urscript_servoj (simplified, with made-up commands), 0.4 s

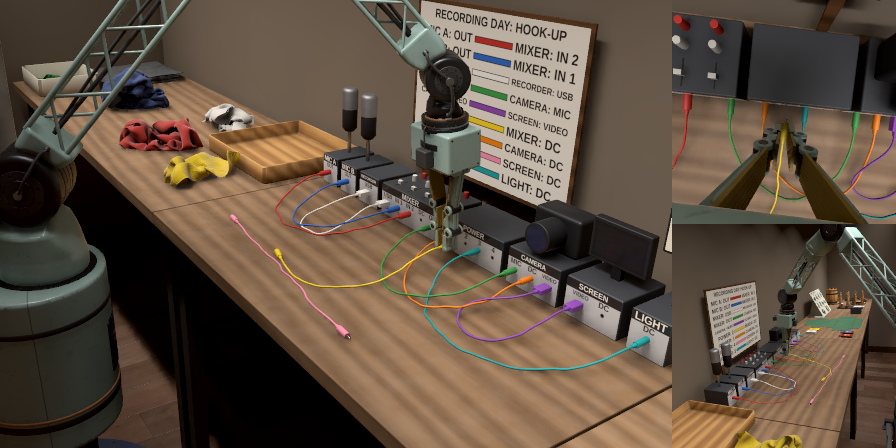R joints 15 36 101 3 38 -28, 805 -199 64, 9 1 -100, 19 -98 1, 10. Torso joints 21. Base. Camera 106 -1404 686, 33 86 -40, 94 -35 1
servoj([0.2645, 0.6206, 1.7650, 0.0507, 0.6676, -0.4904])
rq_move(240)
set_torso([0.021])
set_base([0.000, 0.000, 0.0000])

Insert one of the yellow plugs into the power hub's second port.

servoj([0.2608, 0.6420, 1.7457, 0.0815, 0.6569, -0.5360])
rq_move(246)
